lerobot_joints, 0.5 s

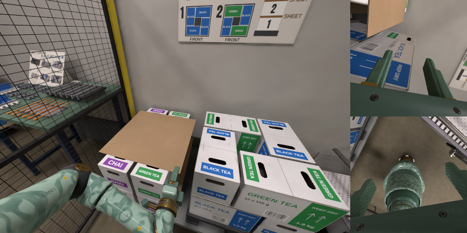R joints 51 137 -36 132 -81 90 -158, 272 -449 742, 0 1 -100, -65 -76 0, 110. L joints 65 29 -111 108 2 -119 63, 521 118 488, 99 6 -11, 11 1 99, 49. Torso joints 223. Base. Head 17 33. Camera 203 26 996, 80 25 -55, 29 -96 0
{"right_j1.pos": 50.9, "right_j2.pos": 136.9, "right_j3.pos": -35.5, "right_j4.pos": 131.8, "right_j5.pos": -81.4, "right_j6.pos": 90.2, "right_j7.pos": -158.0, "right_grip.pos": 100, "left_j1.pos": 65.3, "left_j2.pos": 28.6, "left_j3.pos": -111.4, "left_j4.pos": 108.3, "left_j5.pos": 1.7, "left_j6.pos": -118.9, "left_j7.pos": 62.6, "left_grip.pos": 44, "t1.pos": 223.1, "forward.pos": 0.0, "left.pos": 0.0, "turn_left.pos": 0.0, "pan.pos": 17.1, "tilt.pos": 33.2}

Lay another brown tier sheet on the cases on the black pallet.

{"right_j1.pos": 50.9, "right_j2.pos": 136.9, "right_j3.pos": -35.5, "right_j4.pos": 131.9, "right_j5.pos": -81.4, "right_j6.pos": 90.2, "right_j7.pos": -157.9, "right_grip.pos": 100, "left_j1.pos": 60.2, "left_j2.pos": 26.8, "left_j3.pos": -113.9, "left_j4.pos": 98.4, "left_j5.pos": -7.0, "left_j6.pos": -119.7, "left_j7.pos": 70.1, "left_grip.pos": 44, "t1.pos": 223.2, "forward.pos": -0.1, "left.pos": 0.0, "turn_left.pos": 0.0, "pan.pos": 17.0, "tilt.pos": 33.1}
